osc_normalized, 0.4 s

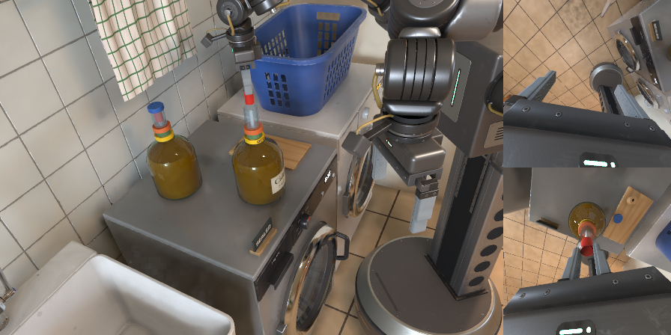R 611 -104 372, 0 0 -100, -10 -99 0, 24. L 479 436 421, 0 0 -100, 0 -100 0, 110. Base. Camera 736 831 857, -9 -78 -63, -97 20 -12

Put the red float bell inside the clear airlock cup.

[0.005, -0.007, -0.027, 0.000, 0.000, 0.000, 0.68, 0.000, 0.000, 0.000, 0.000, 0.000, 0.000, -1.00, 0.000, 0.000, 0.000]
